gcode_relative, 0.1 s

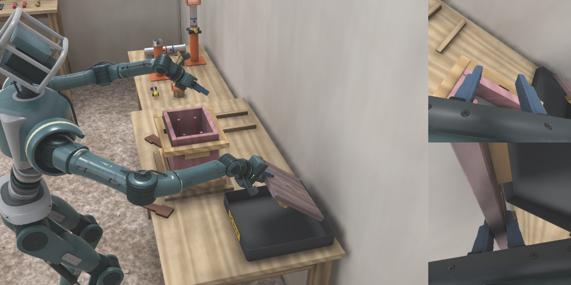R 682 -469 237, 81 5 -59, -59 16 -79, 18. L 685 12 359, 73 -16 -67, -1 -97 23, 53. Base. Camera -113 -1485 1241, 41 72 -56, 87 -50 0

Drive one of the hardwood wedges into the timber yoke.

T1 G91 G1 X0.0 Y0.0 Z0.0 A0.0 B0.0 C0.0 S0.0
T2 G91 G1 X-2.6 Y12.2 Z-8.3 A-2.0 B2.2 C2.6 S86.9
